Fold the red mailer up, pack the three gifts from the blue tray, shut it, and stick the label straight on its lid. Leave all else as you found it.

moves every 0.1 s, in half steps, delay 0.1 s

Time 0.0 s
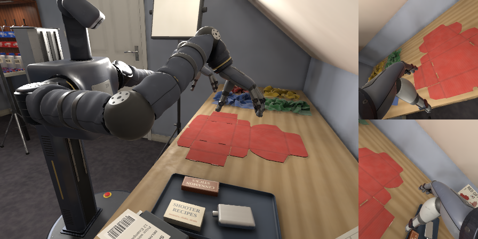C523 R544552396500600500598500482096t515488623i521606624m504606625r487607622l472604602e476536340 L529564505500600500402500518096t515512623i521394624m504394625r488393622l472396602e465562562

hold
R500494500 L500494500
R500482500e500482500 L500482500e500482500
R500466500e500466500 L500466500e498464501
R500452500e500454500 L500452500e500456500
R497446499e501450502 L497446499e505454497
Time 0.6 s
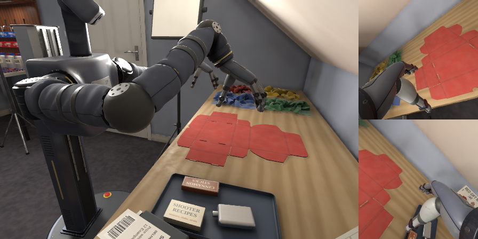C523 R544544396500600500598500482096t515488623i521606624m504606625r487607622l472604602e476529340 L529556505500600500402500518096t515512623i521394624m504394625r488393622l472396602e465556562

R500446500e501450502 L500446500e505452497
R500450500e500452500 L500450500e502452499
R500454500e500454500 L500454500e500454500
R499456498e499456498 L499456498e498454501
R499464498e499460498 L499464498e495456503
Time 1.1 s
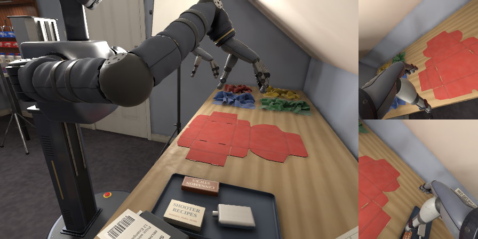C523 R544532396500600500598500482096t515488623i521606624m504606625r487607622l472604602e476516340 L529544505500600500402500518096t515512623i521394624m504394625r488393622l472396602e466544561

R500478500e498472497 L500478500e491468504
hold
hold
hold
hold
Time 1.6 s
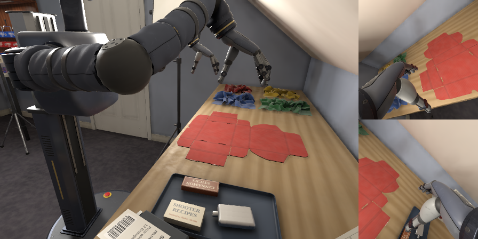C523 R544530396500600500598500482096t515488623i521606624m504606625r487607622l472604602e476513340 L529541505500600500402500518096t515512623i521394624m504394625r488393622l472396602e465540562

hold
B500500498
B500500493
B500500484
B500500474
R499500496 L499498496 B500500464
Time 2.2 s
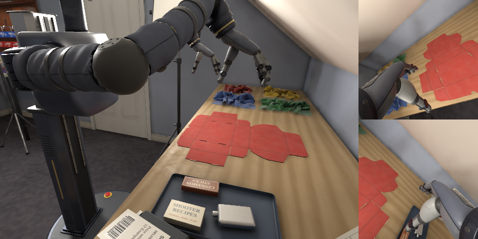C523 R543529392500600500598500479096t515488623i521606624m504606625r487607622l472604602e472513337 L531541502500600500402500521096t515512623i521394624m504394625r488393622l472396602e470540559

B500500456
R498500497 B500500449
B500500442
R499498498 L501500497 B500500435
B500500430
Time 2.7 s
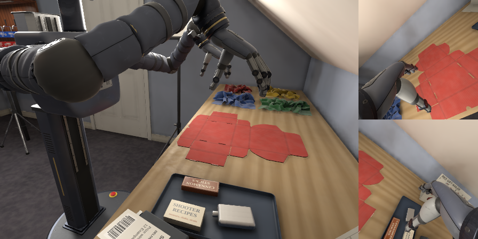C523 R529529363500600500591500459096t515488623i521606624m504606625r487607622l472604602e450513324 L541541472500600500409500541096t515512623i521394624m504394625r488393622l472396602e492540542

B500500425
B500500422
R497500499 B500500419
B500500417
B500500416
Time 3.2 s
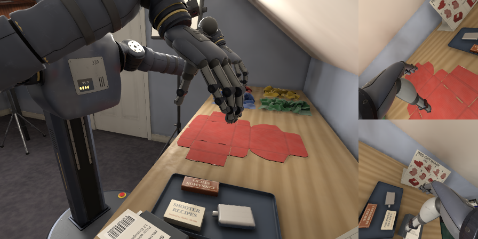C523 R505529331500600500578500437096t515488623i521606624m504606625r487607622l472604602e414513314 L544541434500600500422500563096t515512623i521394624m504394625r488393622l472396602e518540510

B500500417
B500500418
B500500420
B500500424
B500500429
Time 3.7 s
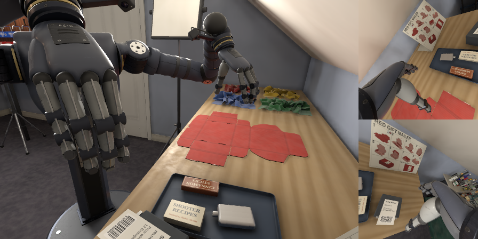C523 R467529304500600500555500417096t515488623i521606624m504606625r487607622l472604602e376513315 L536541391500600500444500583096t515512623i521394624m504394625r488393622l472396602e533540472

B500500435
R501498502 B500500441
B500500448
B500500456
L501498502 B500500464
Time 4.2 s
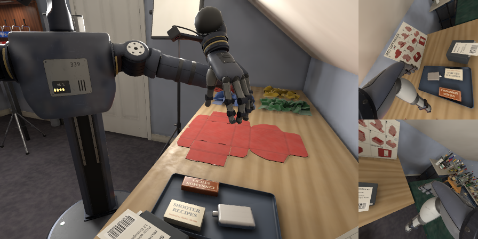C523 R433529291500600500534500406096t515488623i521606624m504606625r487607622l472604602e351513322 L520541360500600500466500594096t515512623i521394624m504394625r488393622l472396602e537540443

R503500501 B500500473
L502500503 B500500482
B500500491
R504500502 L502500503 B496500498
B486500500
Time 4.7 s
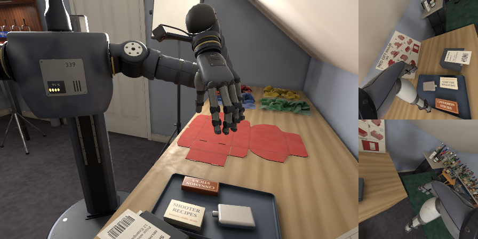C523 R424529290500600500529500404096t515488623i521606624m504606625r487607622l472604602e344513325 L515541353500600500471500596096t515512623i521394624m504394625r488393622l472396602e537540436

B473500501
R496494508 B461500500
B451500501
B443500500
B438500500
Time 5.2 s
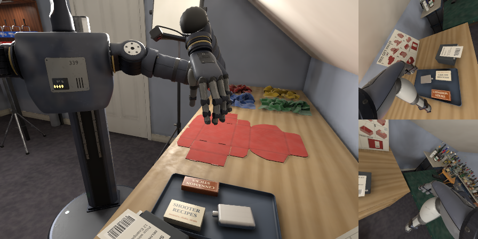C523 R420529308500600500529500404096t515488623i521606624m504606625r487607622l472604602e338513346 L510541371500600500471500596096t515512623i521394624m504394625r488393622l472396602e531540457

B435500500
B434500500
B437500500
B443500500
B450500500
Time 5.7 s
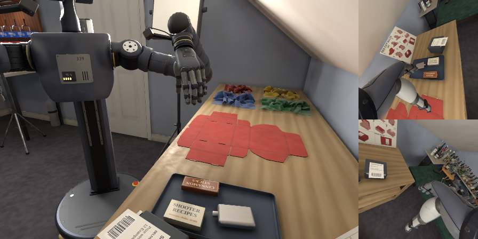C523 R409529343500600500529500404096t515488623i521606624m504606625r487607622l472604602e328513378 L499541407500600500471500596096t515512623i521394624m504394625r488393622l472396602e521540489

B460500500
B472500500
B485500500
B495500503
B500500511
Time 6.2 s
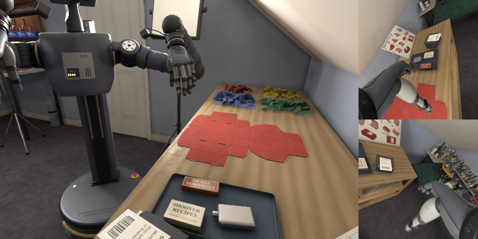C523 R405529356500600500529500404096t515488623i521606624m504606625r487607622l472604602e325513390 L496541419500600500471500596096t515512623i521394624m504394625r488393622l472396602e517540501

B501500523
R502498503 B501500535
L502498506 B500500546
R504498502 L502500503 B500500556
R503500501 B500500564
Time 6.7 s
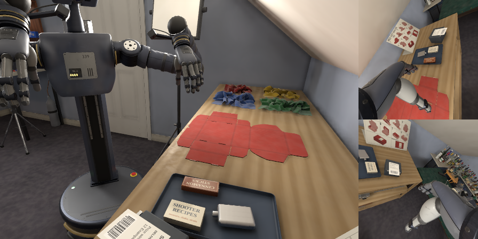C523 R426529360500600500542500409096t515488623i521606624m504606625r487607622l472604602e341513384 L507541436500600500458500591096t515512623i521394624m504394625r488393622l472396602e516540520

L501500502 B500500571
R501500502 B500500575
B500500578
B500500579
B500500579
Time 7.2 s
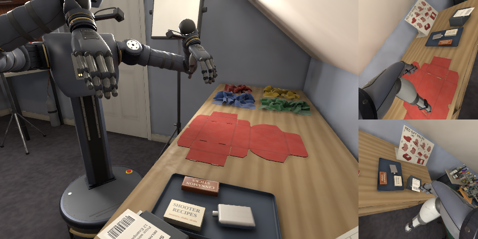C523 R461529377500600500563500422096t515488623i521606624m504606625r487607622l472604602e376513379 L520541470500600500437500578096t515512623i521394624m504394625r488393622l472396602e507539558

B500500576
B500500572
B500500565
B500500557
B500500547
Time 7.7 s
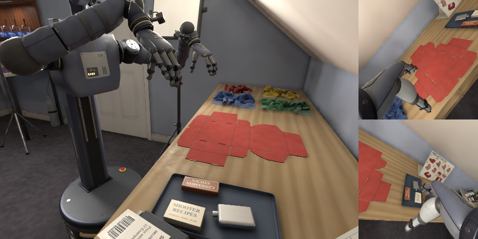C523 R491529403500600500581500441096t515488623i521606624m504606625r487607622l472604602e408513382 L525541508500600500419500559096t515512623i521394624m504394625r488393622l472396602e489539589

R498500497 B500500537
B500500525
R498500497 L499500496 B500500513
R498500497
R498500497
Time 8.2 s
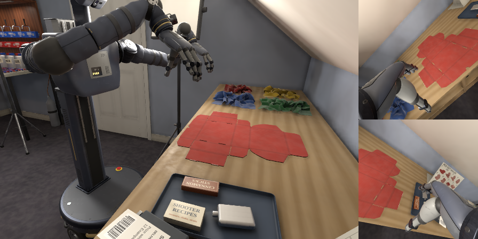C523 R501529415500600500587500450096t515488623i521606624m504606625r487607622l472604602e418513385 L524541523500600500413500550096t515512623i521394624m504394625r488393622l472396602e482540598

hold
hold
R506508501 L509506499
R538550498499494503500 L552536484503494501500
R570596496499486506500 L597568468506488501500
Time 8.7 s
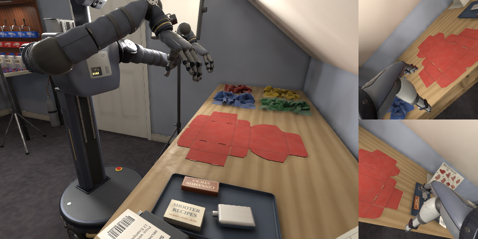C523 R502531415500600500587500450096t515488623i521606624m504606625r487607622l472604602e419515386 L525542522500600500413500550096t515512623i521394624m504394625r488393622l472396602e484541595

R588618493499484506500 L615586460507484503500
R583618494498486504500 L612586462506486501500
R568606497497488502500e531538535 L597580468504488499500
R558598496497488502500 L584576474503488498500
R551594497498490501500 L572574477503490498500
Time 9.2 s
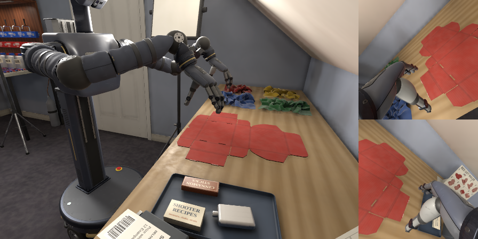C523 R523562413494600498593505463096t515488623i521606624m504606625r487607622l472604602e428526395 L555566513497600505407495538096t515512623i521394624m504394625r488393622l472396602e491550578

R544594497498494501500 L561574480502492499500
R532586497498496501500 L543572485502494499500
R522580500 L528570491
R512576499499498498500 L514570495
R506572498 L508570497
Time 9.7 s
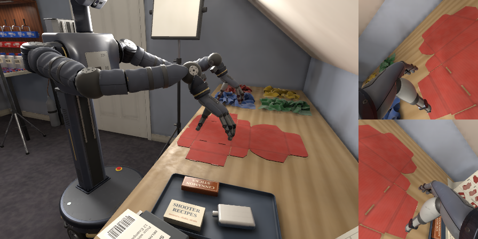C523 R531583413492600497594506466096t515488623i521606624m504606625r487607622l472604602e433537404 L565583510496600507406494534096t515512623i521394624m504394625r488393622l472396602e491556571

R503564498 L503564498
R502554499 L502554499
R500542500 L500542500
R500530500e501508504 L498532501
R500520500 L500522500
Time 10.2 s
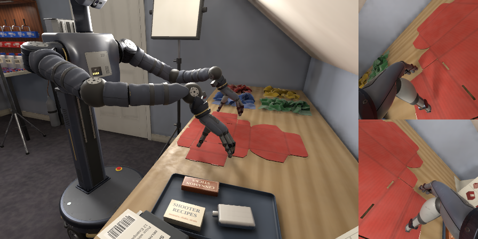C523 R531599413493600497594506467096t515488623i521606624m504606625r487607622l472604602e433543406 L566598509497600506406495534096t515512623i521394624m504394625r488393622l472396602e488561571

R499514498 L500516500
hold
R500502500
L500502500
hold
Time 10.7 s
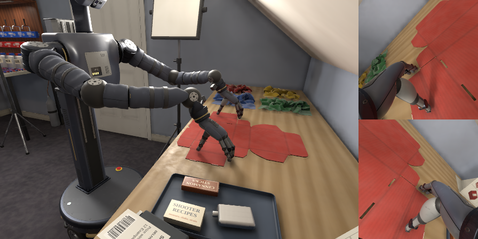C523 R532600413494600496594505467096t515488623i521606624m504606625r487607622l472604602e433543406 L566600509497600506406496534096t515512623i521394624m504394625r488393622l472396602e488562571

hold
R496502508 L492502498
R489504515 L481504496
R475504513 L468502495
R461502507 L456502496
R446502503m500498501 L442502496m501503501
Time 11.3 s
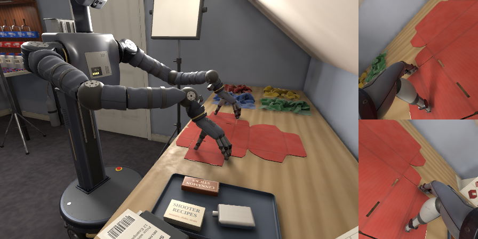C523 R527600415494600496594504466096t515488623i521606624m504608625r487607622l472604602e429545402 L560600509498600506406496533096t515512623i521394624m504392625r488393622l472396602e486563574

R433502502 L431502499
R426502502m500497501 L424502499e480500538
R422502503e445504448 L421502501
R422502503e446502452 L423502502i501501501
R426502502e451504461 L430502504
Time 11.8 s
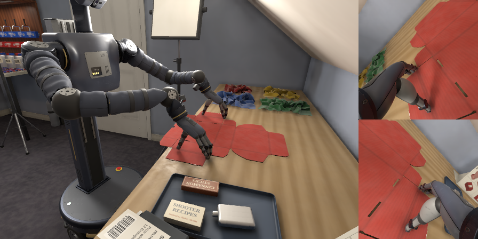C523 R506600416494600496594504467096t515488623i521606624m504606626r487607622l472604602e415547388 L539600509498600506406496534096t515512623i521394624m504393625r488393622l472396602e480564584

R439504503e460504469 L442502504m500502500
R452504504 L453502503
R466502504m500498500 L467502505
R479502505 L480502506m499501500
R493500500 L492500506
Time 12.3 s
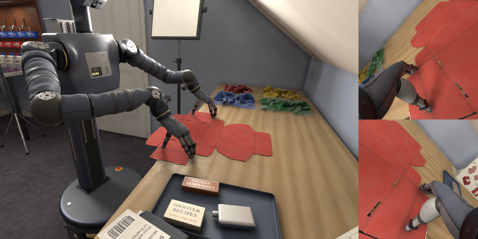C523 R497600416494600496594504467096t515488623i521606624m504606625r487607622l472604602e408548383 L530600510498600506406496534096t515512623i521395625m504395625r488393622l472396602e477564589

R501494494 L502496503
R504488492 L508490502
R504482492 L512482504m500499500
R502480499500496500500m500501500 L515478504499502498500
R497480509501490497500 L518478505499508498500
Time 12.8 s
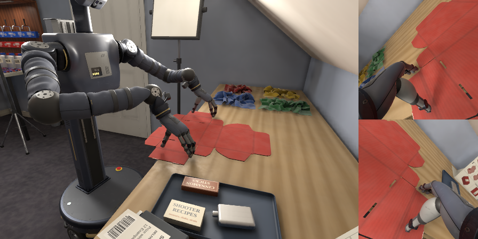C523 R497597415493600497594505468096t515488623i521606624m504605626r487607622l472604602e408546382 L532597511497600506406495534096t515512623i522396625m504394625r488393622l472396602e478562589

R491478523500482493500 L521478505497516495500
R485474532499474491500m500501500 L522476507495524493500i499498499
R481472542500464490500 L525472507494532492500
R477470555502456489500 L528470510492538491500
R473470562504450485500e473488482 L531470510489544491500
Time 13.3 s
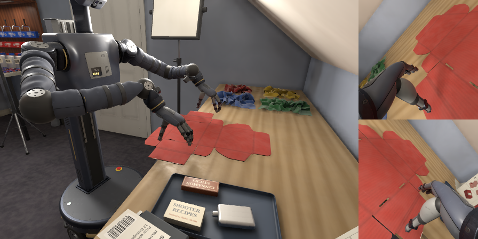C523 R493590425502600496600497494096t515488623i521606624m504606626r487607622l472604602e403545379 L538590512504600502417503556096t515512623i521398625m504394625r488393622l472396602e477556595

R468468570506444484500 L535468512486550490500
R464464578509438484500 L541464513482556491500
R464464578509438484500 L541464513483556492500
R477478552508460490500 L527476508487536495500
R492492520505484497500
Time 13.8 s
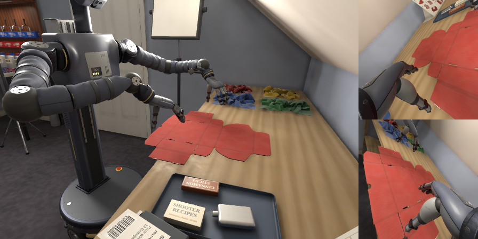C523 R485582443516599506589483541096t515488623i521606624m504606626r487607622l472604602e397542375 L548582515509599485449517585096t515512623i520398625m504394625r488393622l472396602e477550599

R498500501
L499500498
R498502508
R491504557501502497500
R481508610501504494500
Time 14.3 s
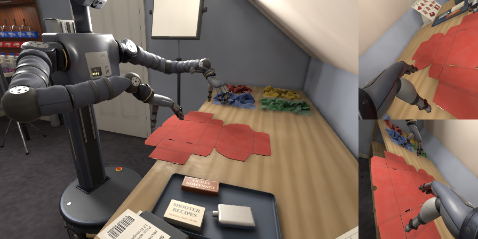C523 R485582448516598508589482542096t515488623i521606624m504606626r487607622l472604602e399544376 L548582514509598485450518585096t515512623i520398625m504394625r488393622l472396602e477550598

R478512627503506493500
R480516616504506495500
R484522593502504496500e543544553
R486526575502504496500e532538546
R489532551
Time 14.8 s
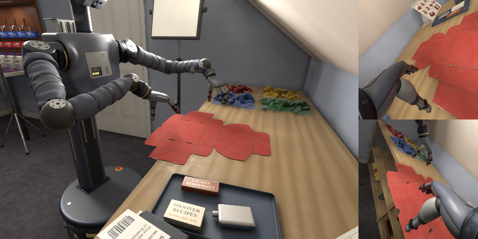C523 R480587476521597509590477537096t515488623i521606624m504606626r487607622l472604602e412556390 L548582515509598485450518585096t515512623i520398625m504394625r488393622l472396602e477549598

R493538532501500497500
R499548513
R502556503500500500500
R513540494
R523514491
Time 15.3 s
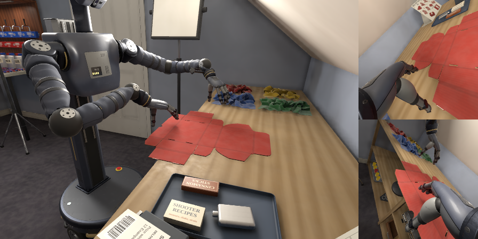C523 R480599480522597509590476537096t515488623i521606624m504606626r487607622l472604602e410564394 L548582514509598485450518585096t515512623i520398625m504394625r488393622l472396602e477550598

R529500490
R529500490
R520498494
hold
R491492501
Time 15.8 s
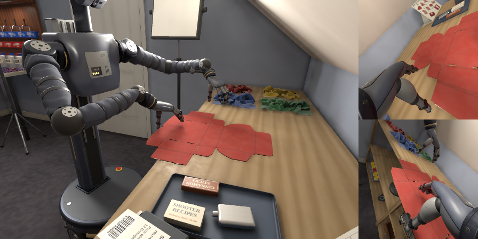C523 R486599478522597509590476537096t515487623i521606624m504606626r487607622l472604602e412562395 L548582515509598485450518585096t515512623i520398625m504394625r488393622l472396602e477550598

R478486503e497494492
R466482497498496501500
R458480485497492502500
R447480466493488507500
R438478445490482510500
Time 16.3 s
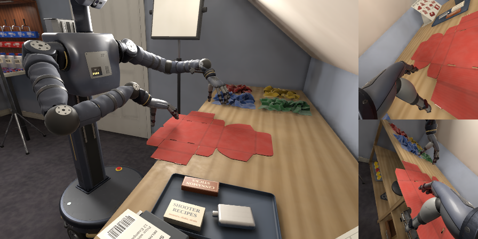C523 R477594475520598507588479542096t515488623i521606624m504606626r487607622l472604602e408558389 L548582515509598485450518585096t515512623i520398625m504394625r488393622l472396602e477550598

R427476426485474510500
R426476420485470510500e433418427
R451484446491480508500
R483492478
hold
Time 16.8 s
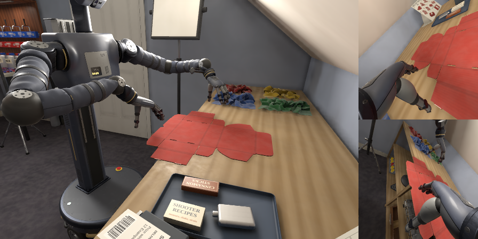C523 R462590460513599501580489559096t515488623i521606624m504606626r487607622l472604602e396544375 L547582514509598485450518585096t515512623i520398625m504394625r488393622l472396602e477550598

hold
hold
hold
Lt505497501i501494498m500499500
Lt533476502i502483493m500491499r500497499
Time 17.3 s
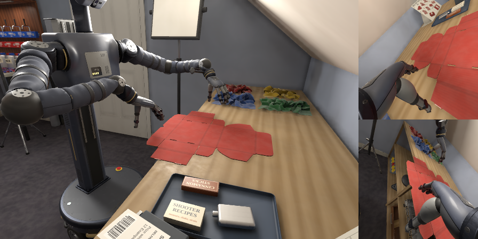C523 R463590460512599501580490559096t515488623i521606624m504606626r487607622l472604602e396544375 L548582514509598485450518585096t516512623i521397625m504394625r488393622l472396602e477550598

Lt557446489i504473486m500478495r499488496l498496497
Lt553420469i505470480m501464485r497476488l494493495
Lt516412454i504475478m501468483r496473484l491487489
Lt486435462i502486486m501480487r497481487l490484486
Lm500489490r498488490l494489489
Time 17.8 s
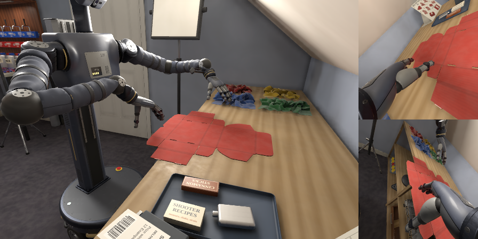C523 R463590460512599501580490558096t515488623i521606624m504606626r487607622l472604602e396544375 L548582514509598485450518585039t572410582i526359600m504353609r484364606l464385595e477550598

Lt486488493i501497497m500493493r499491491l497494493
Lt492495498l499497496
Rt505503501i500502499 Li500499499l498496495
Rt533524502i501509496m500509499r500503499
Rt556554489i503525486m500519495r499512496l498504497 Ll499496495
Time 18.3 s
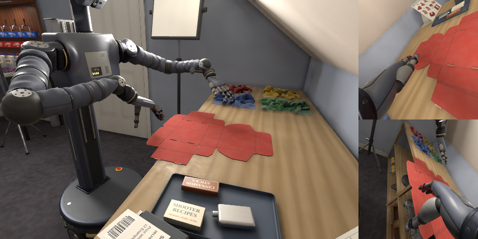C523 R463590460512599501580490559096t525493625i521607624m504608626r487607621l472604602e396544375 L548582515509598485450518585030t556397575i527356597m505346602r483355597l461380589e477550598

Rt553580469i505535476m500533487r497525488l494507495 Lt500499499
Rt516588453i505529477m500536480r496527484l491513489
Rt487565462m500523485r497519486l490516486
Rt479535479m501510491r498510492l494511489 Lt501500500
Rt488513492m501505495r499509491l497506493
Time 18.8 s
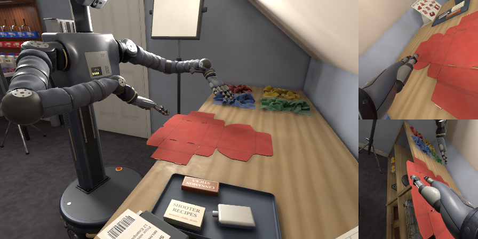C523 R463590460512599501580490558033t563598577i527643598m504649606r483639604l462618591e396544375 L548582515509598485450518585030t556396574i527356597m505346602r483355597l461379588e477550598

Rt492505498i500501498l499503496 Lt499500500
R502528499499496498500l498504495 L514518524499508498500t497499500
R504574499501492494500t497502499 L544548567493522497500
R506600498500492493500t499501499i500500499l499504495 L563568588489532495500t499499500
R503590498i500500499 L566570571487532495500
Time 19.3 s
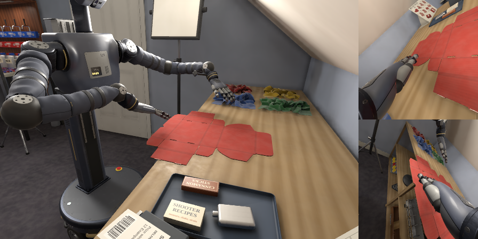C523 R464605459515599502577487562028t556604574i526641601m505653602r483645597l460620588e393551377 L557592528508597478465523591029t555396574i527356597m505346602r483355597l461379588e477553597

R500566500t501500500 L558562535485528493500
R499546498t500500501i500501499 L549554498487520487500t498499500
R499534498i500504495 L540548470487514485500t496499500
R500528500t501499500i501504494 L534542455486510480500
R498524501t500500499m499499501 L528536445484512477500t501500500
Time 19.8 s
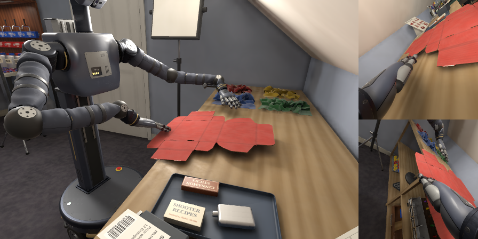C523 R464615459516599502577486562030t556603575i526641600m504655601r483645597l461621588e391558379 L569605523516591463484540590029t552395574i527356597m505346602r483355597l461379588e484563579

R500520500i500503496 L520532438482514474500t503501500
R500514500t499501500e503500501 L512522446483514475500t503501500
Ri500500499r500499501 L504512471491508487500
R500502500
Ri500500499m500499501
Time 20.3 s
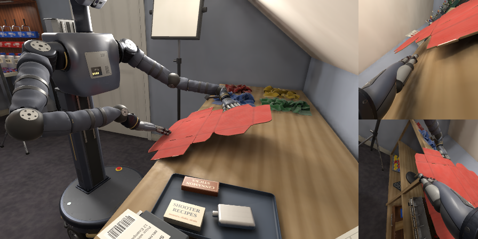C523 R464618459516599502577486562028t556604574i526639602m504654601r483646596l461621588e391559380 L571609514524585453496549587030t555396574i527356597m505346602r483355597l461379588e486566568

Rt501500500i501504495r499499502
Rm500498501
Rr500498502 L499500496
Rm500499500r500499501 L498500462498504497500
Rt499500500i500503496m500501500 L496502423493506493500
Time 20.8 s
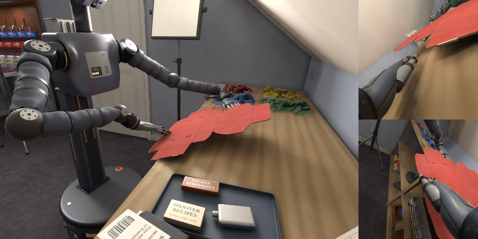C523 R464618460516599502577486562028t556604574i527640601m504652602r482645597l461621588e391559380 L571609508524584451499550586030t555396574i527356597m505346602r483355597l461379588e487566566

Rr500498501 L494504407493508493500
R499500498501500502500m500501500r500499501 L494502417494506495500
R500500500r500498502 L496502437495504496500
L497500461495504496500
R501494502m500500499 L499500481
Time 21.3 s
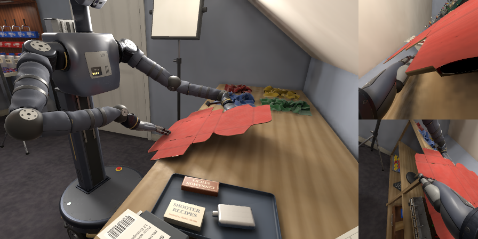C523 R464618459516599502577486562028t555604574i526640601m504654602r483645597l461621588e391558379 L570609491525580446505555584030t555396574i527356597m505346602r483355597l461379588e488568555

R500484500m500499500 L500500493
R502470499
R503462498
R506460498r500501499
R511462502500504500500l500499500
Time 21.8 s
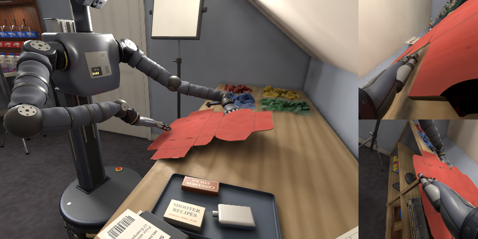C523 R464610459516599502577487562028t555604574i526640601m504653602r483644599l461621588e392555378 L570609491525580446505555583030t555396574i527356597m505346602r483355597l461379588e488568554

R547466533504526502500
R588472568508554504500e596554580 Lm500501500
R614480589509570503500l499504495e617566618
R617484589508570502500e612556634
R581494558506548501500 Lm500501501
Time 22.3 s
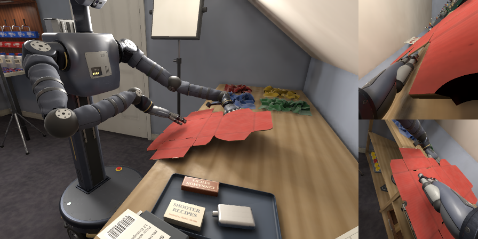C523 R486604475513599502597487521028t556604574i526640601m504653602r483645598l461620589e414566399 L570610491525580446505555584029t555396574i527356597m505348602r483355597l461379588e488568554

R541508521
R518526498
R511542495 Lm500500501
R508556497m500501500
R505566497m500501500 L500498500501500497500
